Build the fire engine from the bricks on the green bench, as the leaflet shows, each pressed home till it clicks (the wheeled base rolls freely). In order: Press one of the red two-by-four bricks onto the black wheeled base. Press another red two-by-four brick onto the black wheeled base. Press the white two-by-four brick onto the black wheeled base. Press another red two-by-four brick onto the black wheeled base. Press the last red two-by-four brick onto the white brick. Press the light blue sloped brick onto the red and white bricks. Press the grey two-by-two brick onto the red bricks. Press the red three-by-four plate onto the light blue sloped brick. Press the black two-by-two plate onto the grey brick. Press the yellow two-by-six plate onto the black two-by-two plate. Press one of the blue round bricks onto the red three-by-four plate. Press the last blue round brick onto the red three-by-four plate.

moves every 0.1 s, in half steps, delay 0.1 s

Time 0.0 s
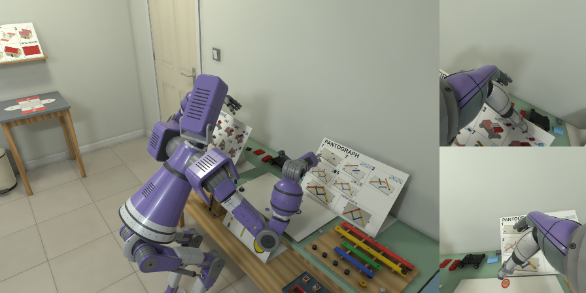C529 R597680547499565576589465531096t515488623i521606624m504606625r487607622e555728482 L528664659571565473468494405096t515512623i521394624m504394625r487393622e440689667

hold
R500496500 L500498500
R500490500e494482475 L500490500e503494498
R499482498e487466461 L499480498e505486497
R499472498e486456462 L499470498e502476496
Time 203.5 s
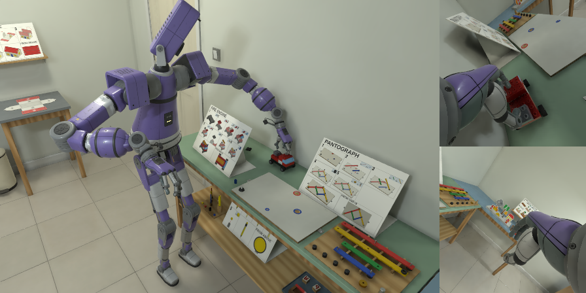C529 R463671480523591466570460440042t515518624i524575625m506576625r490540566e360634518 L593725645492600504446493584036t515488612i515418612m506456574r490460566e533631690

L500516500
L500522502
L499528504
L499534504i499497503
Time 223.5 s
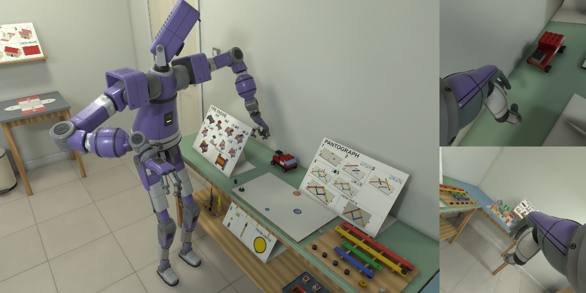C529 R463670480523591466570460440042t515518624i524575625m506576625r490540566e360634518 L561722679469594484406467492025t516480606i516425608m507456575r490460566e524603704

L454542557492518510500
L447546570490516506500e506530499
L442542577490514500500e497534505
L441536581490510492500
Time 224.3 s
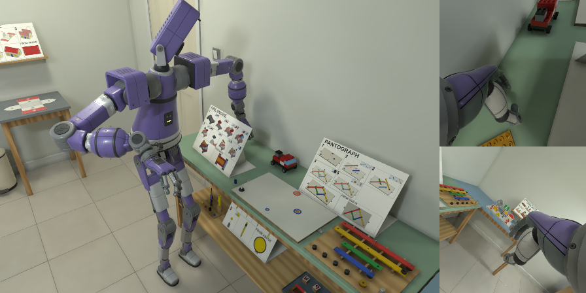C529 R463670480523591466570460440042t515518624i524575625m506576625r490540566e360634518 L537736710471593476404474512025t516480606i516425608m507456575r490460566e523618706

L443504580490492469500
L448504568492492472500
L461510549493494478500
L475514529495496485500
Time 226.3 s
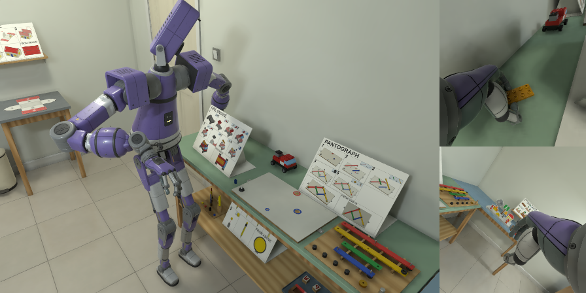C529 R463670480523591466570460440042t515518624i524575625m506576625r490540566e360634518 L524747729498595468400500505020t517478606i517430607m507456575r490460566e507643708

Lt499497500i500505500
Lt499496501i500505501
Lt499499500i500501500m500500499
Lt499497499i500503498m500500498r500500498
Lt499495498i501505497m500500497r500500497
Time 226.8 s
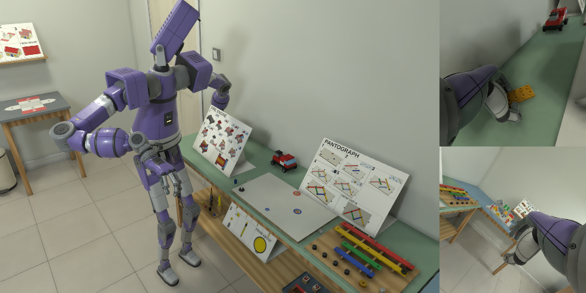C529 R463670480523591466570460440042t515518624i524575625m506576625r490540566e360634518 L524747729498595468400500505017t518477606i517434608m507456574r490460566e507643708

Lm500500497r500500497
Lm500500497r500500497
Lm500500497r500500497
Lm500500497r500500497
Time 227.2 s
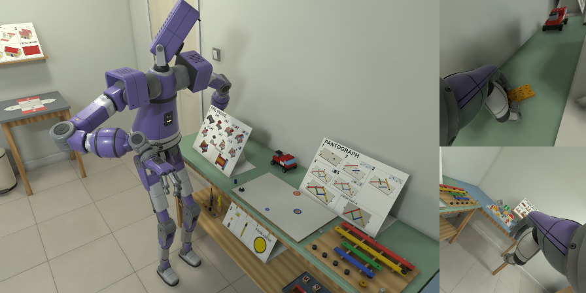C529 R463670480523591466570460440042t515518624i524575625m506576625r490540566e360634518 L524747729498595468400500505016t518475606i517433607m507456570r490460562e507643708

hold
L502502498m500500497r500499497
L502488498
L505470495500500500500m500500497r500499498
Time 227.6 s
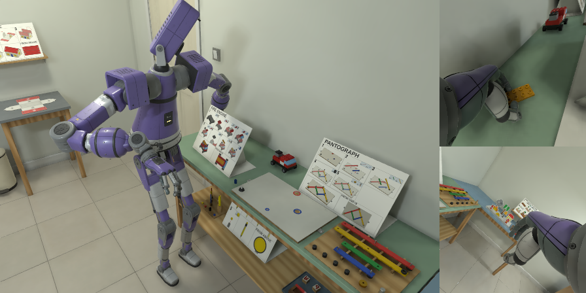C529 R463670480523591466570460440042t515518624i524575625m506576625r490540566e360634518 L524746729498595468400500505016t518475606i517433607m507456566r490459558e508642709

L518454482505498505500t499499499i500505499m500500497r500499498
L537448461510496512500i500504499m500499498r500499499
L555456436510496519500i501505498r500499500
L563468420509500523500t500498499i501505498
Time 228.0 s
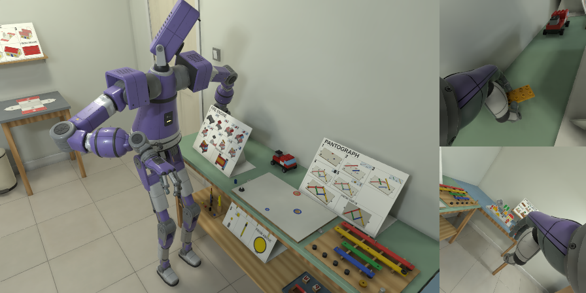C529 R463670480523591466570460440042t515518624i524575625m506576625r490540566e360634518 L531737721492596473400492502016t517475607i517433608m507455564r490458556e519624707

L562474413507502522500t500497499i501506498r500499500
L564472408503502521500t500496498m500500499
L562474407500502520500
L557476410498504518500i501506497r500500499
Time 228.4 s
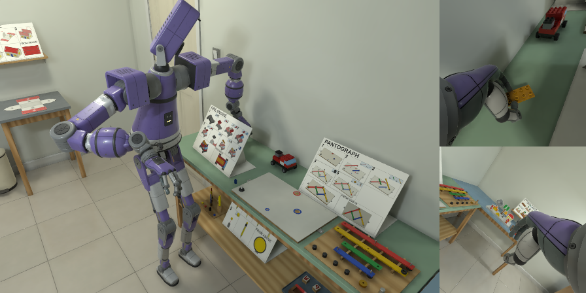C529 R463670480523591466570460440042t515518624i524575625m506576625r490540566e360634518 L543731702476594477403476503016t518475607i517433608m507455563r490457556e525609704

L557476410497502516500
L557474408497500514500
L555472410496498509500
L555472408494498507500
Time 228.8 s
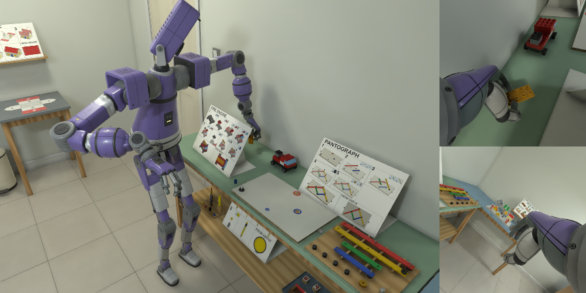C529 R463670480523591466570460440042t515518624i524575625m506576625r490540566e360634518 L555726682467591475406467504016t518475607i517433608m507455563r490457556e526604703

Re500500498 L555474410495496505500e495510505
Re500498500 L556474412496492501500e494520507
L559474417499486496500e500522498
L561478419502480492500e510530494
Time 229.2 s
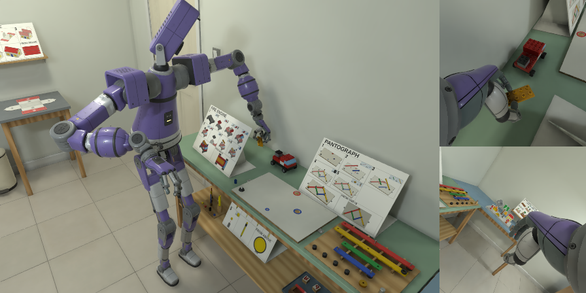C529 R463670480523591466570460440042t515518624i524575625m506576625r490540566e360633518 L567720663468590471406466499016t518475607i517433608m507455563r490457556e526608703

L568480423503472486500
L574480426505466479500
L571490438506460475500
L569498450507456471500
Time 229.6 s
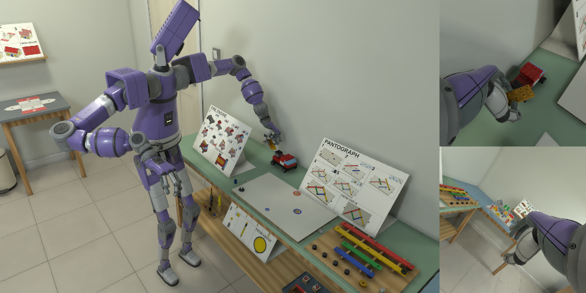C529 R463670480523591466570460440042t515518624i524575625m506576625r490540566e360633518 L583716647488594469405479475016t518475607i517433608m507455563r490457556e528617700

L557506466505456470500
L546512479504460474500
L530520492502472480500
L517522496503482486500
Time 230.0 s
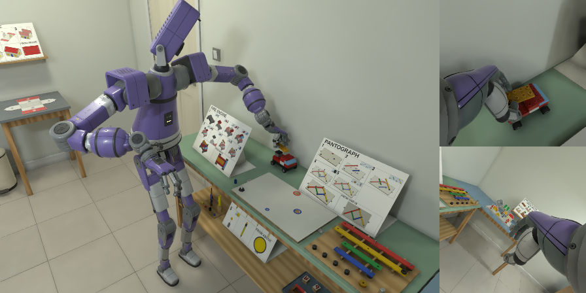C529 R463670480523591466570460440042t515518624i524575625m506576625r490540566e360633518 L594718642514595471414497450016t518475607i517433608m507455563r490457556e531629694

L506516499501490494500t500497498i501505498
Lt500499498i501503499
Lt499500498i500503499m500500502r500500502
Lt499500499m500501503r500501503
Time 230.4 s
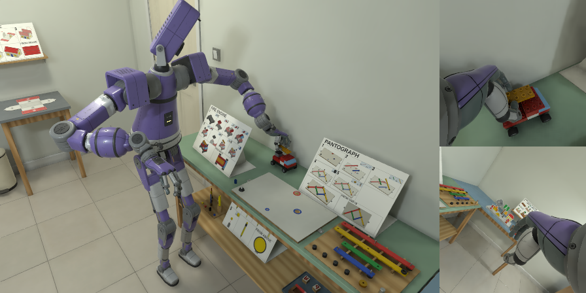C529 R463670480523591466570460440042t515518624i524575625m506576625r490540566e360633518 L596720642518594472416500446017t518475606i518433608m507455563r490457556e531632693

L498502500
Lm500500502
hold
hold
L498512500500498502500
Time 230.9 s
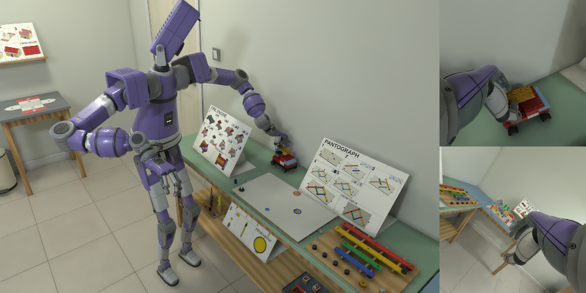C529 R463670480523591466570460440042t515518624i524575625m506576625r490540566e360633518 L595720642518594472416500446017t517476606i517433608m507456566r490458558e531632693

L498524498
L498528498
L500524500
L500516500
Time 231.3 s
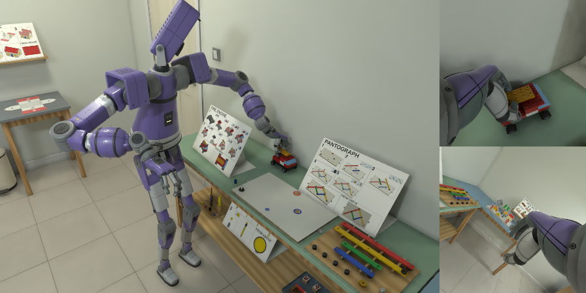C529 R463670480523591466570460440042t515518624i524575625m506576625r490540566e360633518 L595724642517595472416499445017t517476606i517433608m507456566r490458558e531635691

L500510500
L502506500500498500500t501498499i501503499r500500501
L502504502500496502500t501497499i501504499
L498502500t500498499
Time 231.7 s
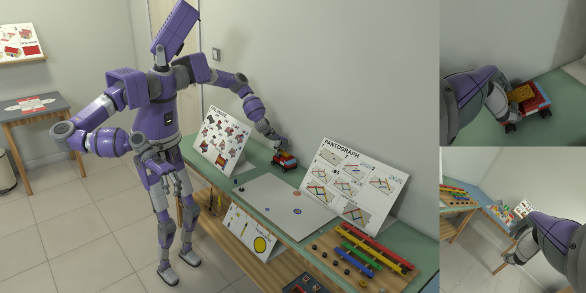C529 R463670480523591466570460440042t515518624i524575625m506576625r490540566e360633518 L595726642517595472417499444016t518476606i518433608m507456566r490458559e531637690

L496502499t500498499
L498502500500504500500i500504499r500500499
L502502500500510500500i500505498
L500502500t499498499i500506498m500500499
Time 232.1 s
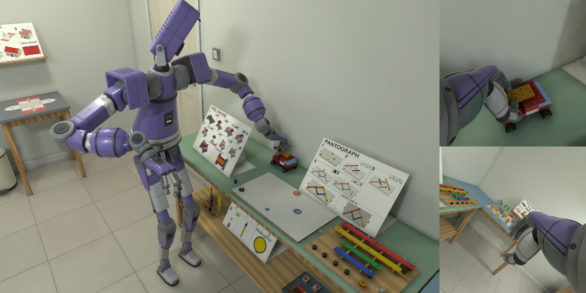C529 R463670480523591466570460440042t515518624i524575625m506576625r490540566e360633518 L595726642516595472416498445016t518475606i517433608m507456566r490458559e531636691

L498502500500500500500t499497499m500500498r500500499
L498504500500496500500t499496499i501507498r500499498
L500504500500496500500i501508497m500500498
Lt499495498
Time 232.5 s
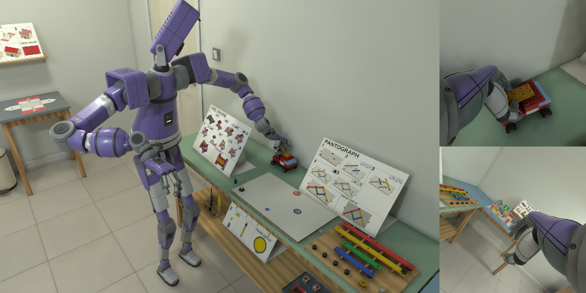C529 R463670480523591466570460440042t515518624i524575625m506576625r490540566e360633518 L595726642516595472416499446016t518475606i517433608m507456564r490457557e531636691

hold
hold
hold
hold
L498510500t500489496i502514494m500500501
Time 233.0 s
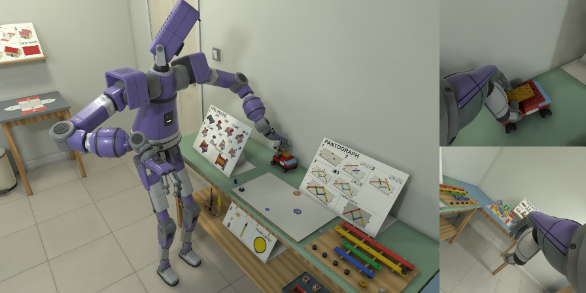C529 R463670480523591466570460440042t515518624i524575625m506576625r490540566e360633518 L595726642517595472416498446016t518475606i517433608m507456563r490457557e531636691

L496516501t501481492i504521489r500500501
L493520503t502477489i506525485
L493524503i504525485m500500499r499500500
L492526500t501476489r500500499
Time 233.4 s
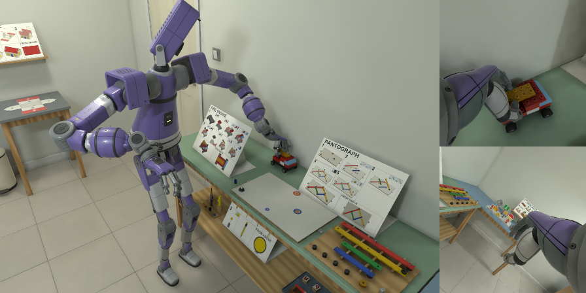C529 R463670480523591466570460440042t515518624i524575625m506576625r490540566e360633518 L595727642517594472416499445015t519475606i518433607m507456564r490457557e531637691

L492526500i504523488r500500499
Le502510492
L492526498
hold
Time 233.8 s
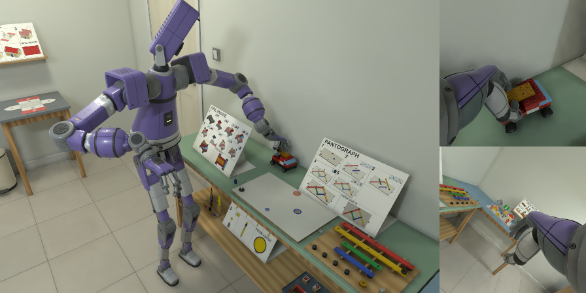C529 R463671480523591466570460440042t515518624i524575625m506576625r490540566e360633518 L594728643517595473416499446015t519475606i519435607m507456563r490456556e531636690

hold
hold
L497512497t500487495i501513495
L500500498t500501500i500501500
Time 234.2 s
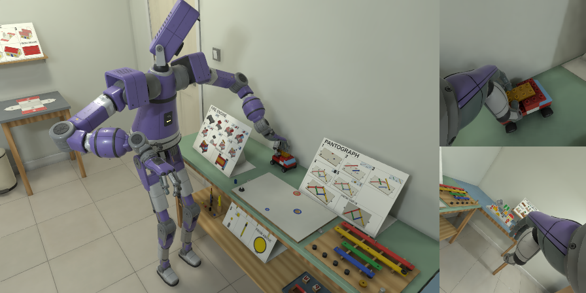C529 R463671480523591466570460440042t515518624i524575625m506576625r490540566e360633518 L594728643516595473416499446015t519475607i519435607m507456563r490456556e531636691

L503498497i500500501
Lt499502500i500499500
Lt499503500
Lt499503500i500498499
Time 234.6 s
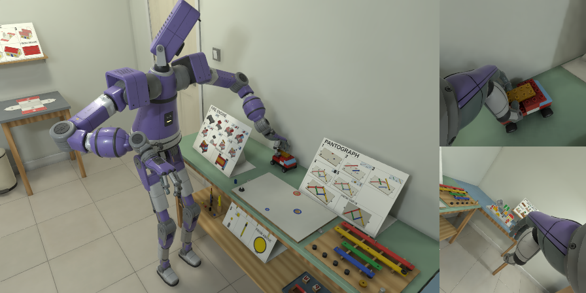C529 R463670480523591466570460440042t515518624i524575625m506576625r490540566e360633517 L595727643516595472416498446017t519476607i519433607m507456563r490457556e531636691

Lt499505500i499493500m500501504r500501504
Lt499502500i498492500m500500506r500503506
Lt498501500i498495501m500500506r500503507
Li499499501m500500506r500501505
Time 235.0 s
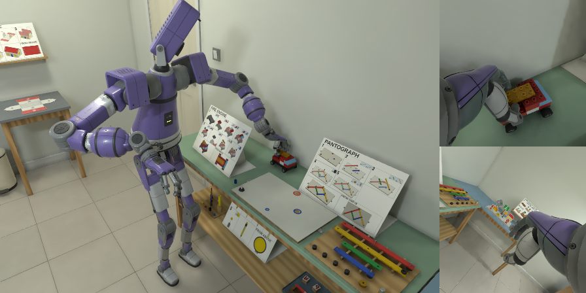C529 R463670480523591466570460440042t515518624i524575625m506576625r490540566e360633517 L595727642516595472416498445025t518481607i517425607m507456568r490459561e531636691

Lm500501505r500500502
Lr500500503
Lr500500503
Lm499499502r500500503
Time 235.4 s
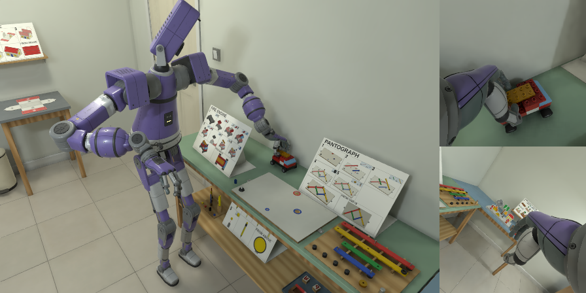C529 R463670480523591466570460440042t515518624i524575625m506576625r490540566e360633518 L595727643517595472416499445024t516480607i517425608m507457573r490460565e531636691

Lr500500502
hold
hold
Lr500499501
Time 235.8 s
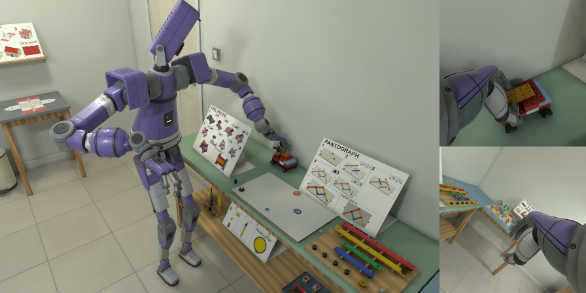C529 R463670480523591466570460440042t515518624i524575625m506576625r490540566e360633518 L595727643517595472416499445025t516480607i517425608m506456574r490460567e531636691

L500498500
L500488500
L500480500r500500499
L500480500
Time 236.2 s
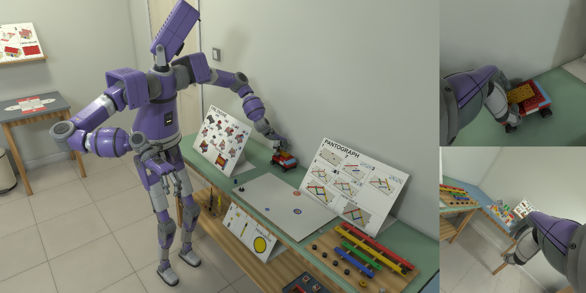C529 R463670480523591466570460440042t515518624i524575625m506576625r490540566e360633517 L595725643517595472416499445025t516480607i517425608m506456575r490459568e531634692

L490486492497500503500m500500499
L474494480494504509500
L468500477493504511500
L476504480
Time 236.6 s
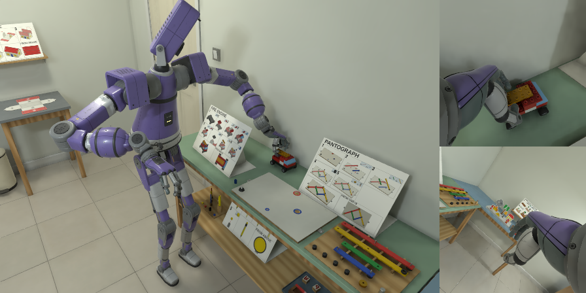C529 R463670480523591466570460440042t515518624i524575625m506576625r490540566e360633517 L591723640512594469416494447025t516480607i517425608m506456574r490459567e531632693

L484506488
L493510494
L498512500
L498514502
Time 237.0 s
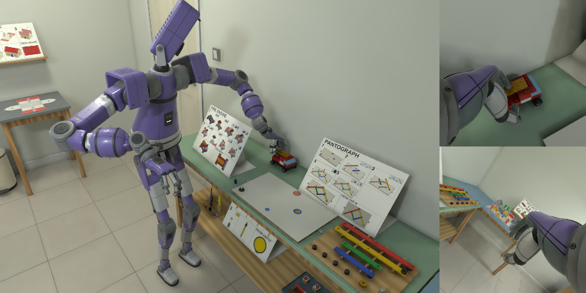C529 R463670480523591466570460440042t515518624i524575625m506576625r490540566e360633518 L588724638511594469416492447025t516480607i517426608m506456574r490459567e531634692

L494518501i499500500
L492522500
L490526500
L488530497i498499504
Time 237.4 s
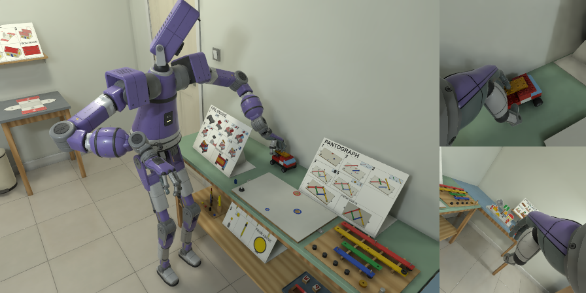C529 R463670480523591466570460440042t515518624i524575625m506576625r490540566e360633518 L588725638513594469416494447024t516480607i517427605m506456574r490459567e531635692

L488532497
Li498498506
hold
Li497497507
